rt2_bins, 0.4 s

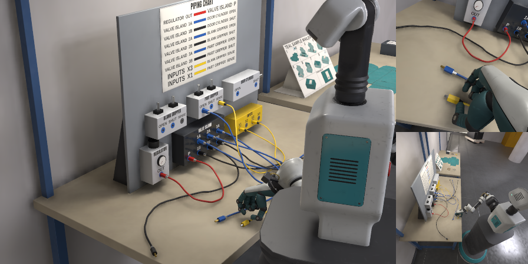R 266 -341 20, 18 31 -93, 86 -51 0, 12, tips 17 28 107, 17 66 108, 7 44 74, -10 40 66, -21 39 60. Base. Camera -35 1102 963, 28 -87 -40, -95 -30 -1

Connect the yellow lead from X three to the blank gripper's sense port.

0 131 134 112 128 129 132 223 128 128 128 128 128 128 128 128 128 128 128 128 128 128 128 128 128 128
